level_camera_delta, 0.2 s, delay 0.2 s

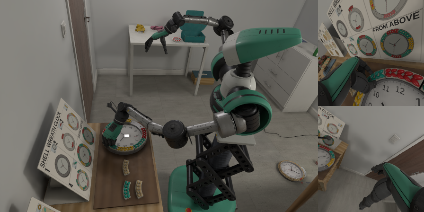R 37 547 1219, 0 100 0, -100 0 9, 96, tips 15 -12 123, 21 106 124, 4 106 125, -13 107 122, -28 104 102. L -178 903 786, 1 100 0, 61 -1 80, 11, tips 15 -29 124, 15 -66 126, 6 -44 66, -10 -41 59, -21 -40 54. Base. Camera 955, 6 62 78, 100 -10 0

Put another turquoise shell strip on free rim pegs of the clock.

R500500500 L500497500500500500503t500502500i500498500m500500500r500500500l500500500 B500500500
